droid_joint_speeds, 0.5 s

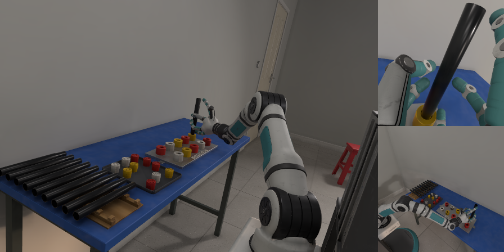R joints 58 50 77 130 52 -18, 639 -632 138, 94 -35 4, -27 -79 -55, 76, tips 0 -26 147, 97 -32 140, 16 21 147, -50 68 147, -25 -9 146. Torso joints 424. Base. Camera 46 652 475, 42 -87 -26, -87 -47 17

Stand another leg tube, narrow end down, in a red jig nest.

[0.12, -0.31, 0.36, -0.66, 0.21, 0.31, 0.52, 0.000, 0.000, 0.000, 0.000, 0.000, 0.000, 0.000, 0.000, 0.000, 0.000, 0.000, 0.000, 0.000, 0.000, 0.000, 0.000, 0.000, 0.000, 0.000]
